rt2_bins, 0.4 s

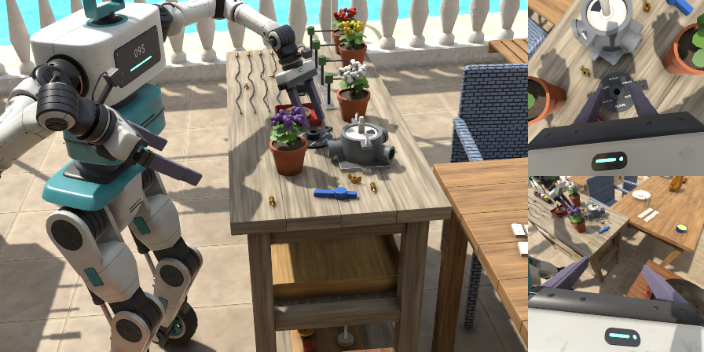R 457 -401 343, 39 64 -66, 81 -58 -9, 128. L 474 368 67, 40 -15 -91, -37 -93 0, 61. Base. Camera 1027 -1328 932, -34 79 -51, 93 36 -5

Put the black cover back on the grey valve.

0 128 128 128 128 128 128 0 127 128 121 128 128 129 134 128 128 128
